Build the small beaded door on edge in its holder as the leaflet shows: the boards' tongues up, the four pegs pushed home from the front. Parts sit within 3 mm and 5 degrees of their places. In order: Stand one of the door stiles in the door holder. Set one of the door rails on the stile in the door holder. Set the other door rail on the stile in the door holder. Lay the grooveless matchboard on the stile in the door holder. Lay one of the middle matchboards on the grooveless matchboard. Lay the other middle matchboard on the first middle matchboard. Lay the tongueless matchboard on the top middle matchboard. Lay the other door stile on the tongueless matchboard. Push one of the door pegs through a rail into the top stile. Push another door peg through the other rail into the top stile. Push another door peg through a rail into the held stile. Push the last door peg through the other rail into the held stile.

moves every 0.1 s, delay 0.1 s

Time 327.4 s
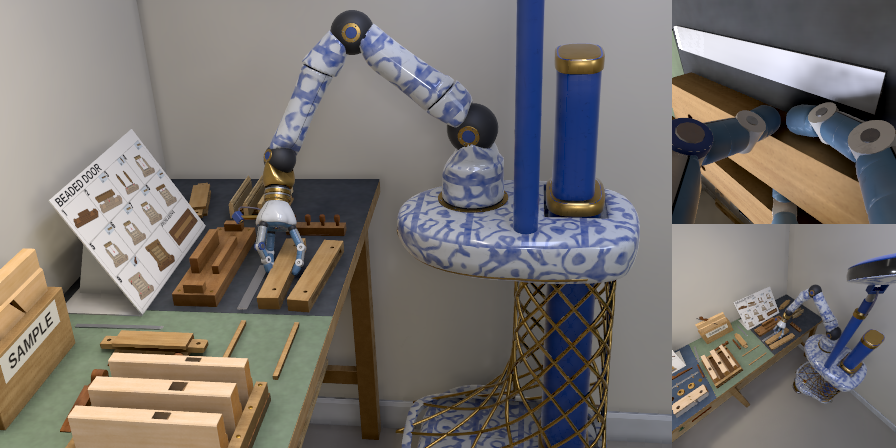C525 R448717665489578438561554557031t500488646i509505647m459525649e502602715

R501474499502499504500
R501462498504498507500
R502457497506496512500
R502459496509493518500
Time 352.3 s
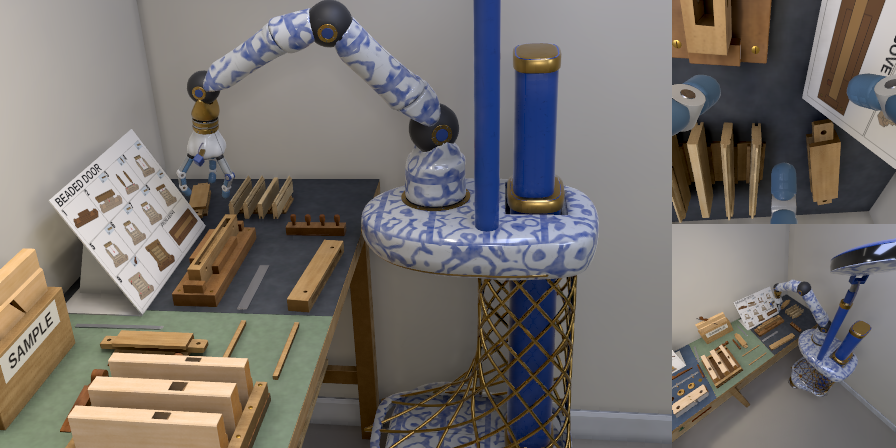C525 R410686719488599512421483559079t500449647i544525647m465520646e489593695

R491502537502529505500
R490502543502534506500
R490502546503537507500
R489502547503537507500
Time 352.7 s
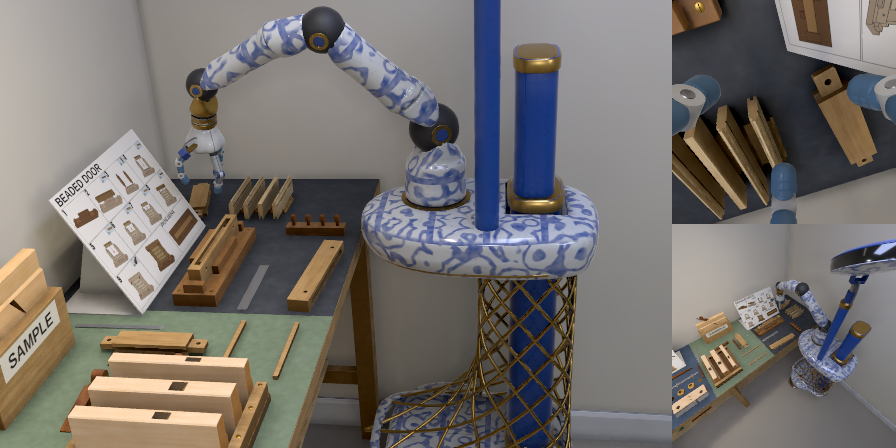C525 R406687736488597520456477587079t500449647i544525647m465520646e483598696

R489502547503537507500
R489502547504537507500
R488502545504536507500
R484507538503531506500
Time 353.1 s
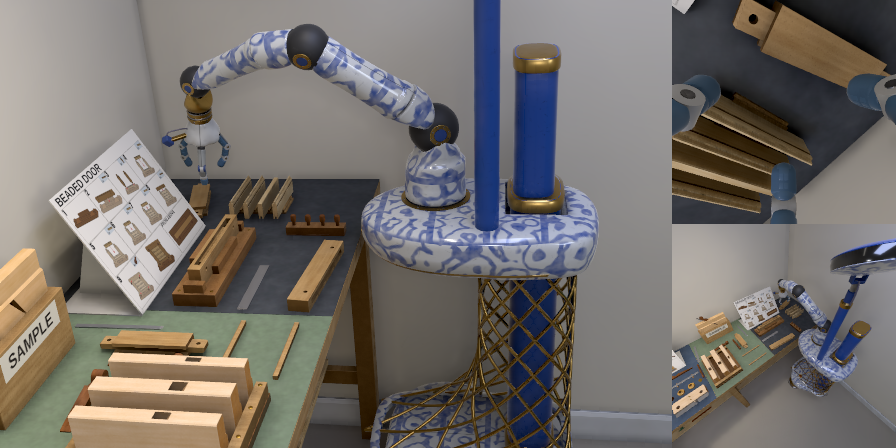C525 R403688755492595529506472596079t500449647i544525647m465520646e476606699

R478512529502524505500
R472517514502515503500
R469520503501507502500
R473518497
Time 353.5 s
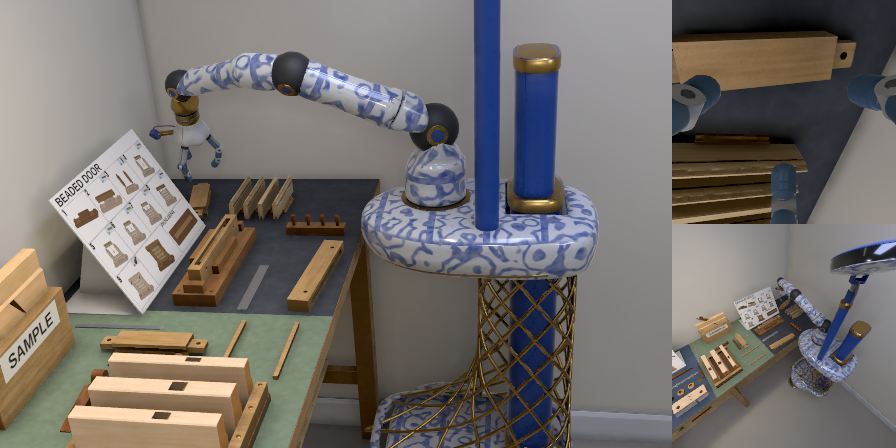C525 R394692768498594534543470585079t500449647i544525647m465520646e466623708

R482513496500500501500
R491506497
hold
R499500500
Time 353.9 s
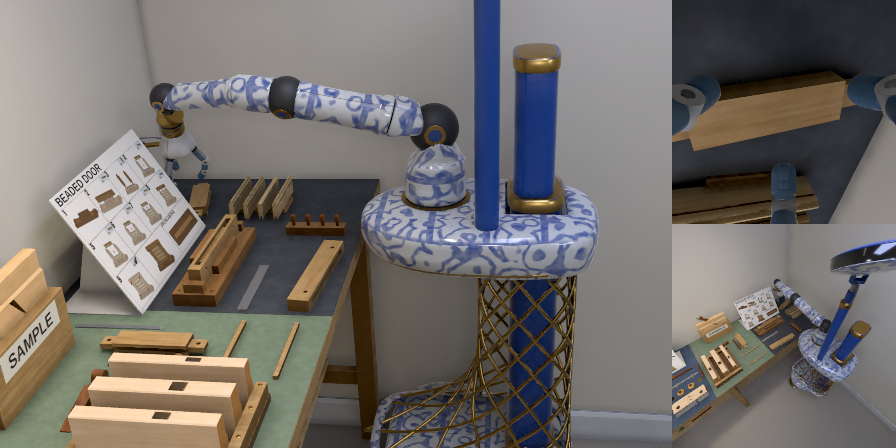C525 R385698767498594534545470584079t500449647i544525647m465520646e462636715

hold
hold
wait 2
R500500499
hold
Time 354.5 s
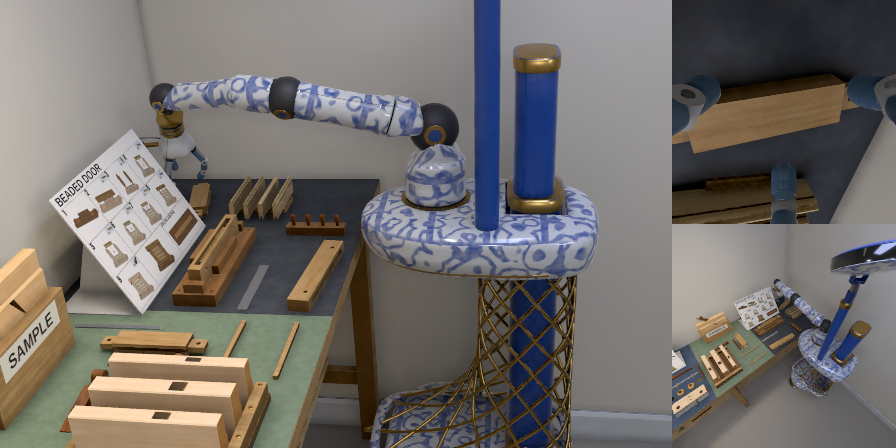C525 R385698767498594534545470585079t500449647i544525647m465520646e462636715

hold
hold
Rt500517500i489494500m486508500
Rt500509504i494497503
Rt500509503i494497503m485509500
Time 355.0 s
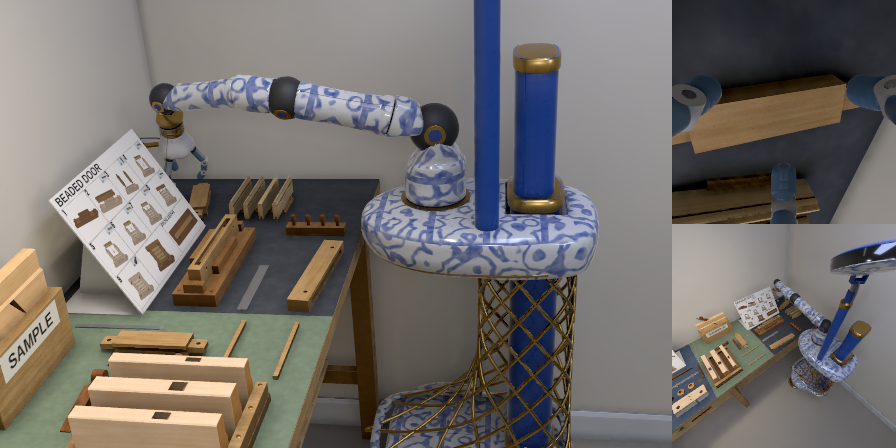C525 R385698767498594534544470585076t500453647i542524647m463521647e462636715

Rt500511502i494497503m489507500
Rt500515500i493496502m491505500
Rt500516499i491495501
Rt500516498i490495500
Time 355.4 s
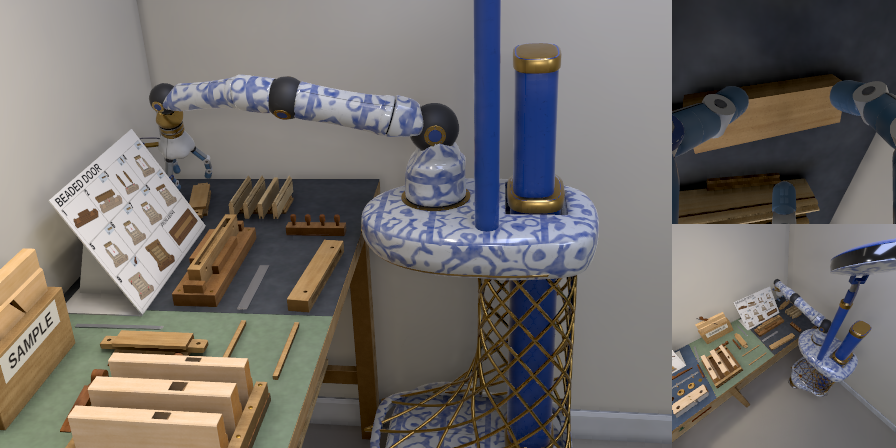C525 R385698767498594534544470585071t500472650i533519651m445532647e462636715

Rt500514497i489494499
Ri489494499
Ri489494498
Ri489494497
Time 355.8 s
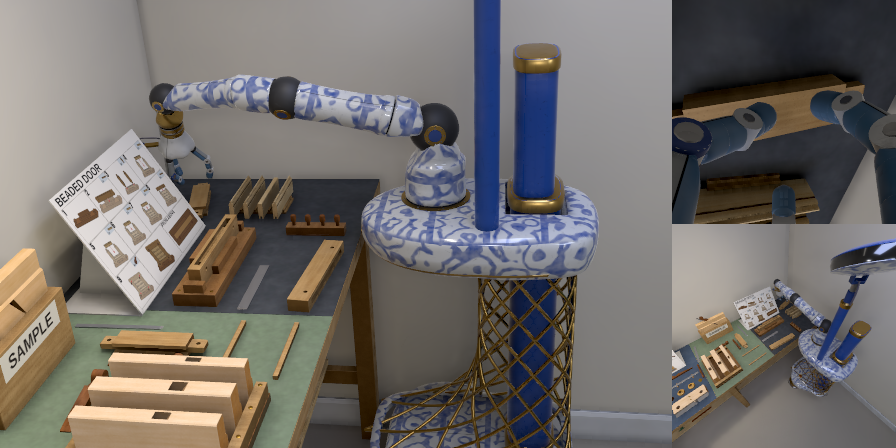C525 R385698767498594534544470585052t500487647i520512650m444532647e462636715

Ri490494497
R501500500
R501504501
R500510502
